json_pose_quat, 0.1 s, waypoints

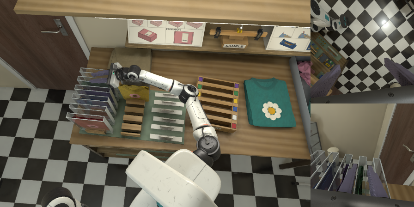R 750 -167 272, 75 54 -37, 59 -81 0, 31. L 259 529 332, 8 -6 -100, -7 100 -6, 128. Base. Camera 109 22 1253, 26 -29 -92, -74 -67 -1
{"right": {"position": [0.750, -0.167, 0.272], "rotation": [0.173, -0.789, -0.254, -0.532], "gripper": 0.031}, "left": {"position": [0.259, 0.529, 0.332], "rotation": [0.040, -0.034, 0.998, -0.030], "gripper": 0.128}, "base": [0.000, 0.000, 0.000]}

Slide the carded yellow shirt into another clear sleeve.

{"right": {"position": [0.750, -0.168, 0.272], "rotation": [0.173, -0.790, -0.256, -0.530]}, "left": {"rotation": [0.037, -0.033, 0.998, -0.029]}, "base": [0.000, 0.000, 0.001]}
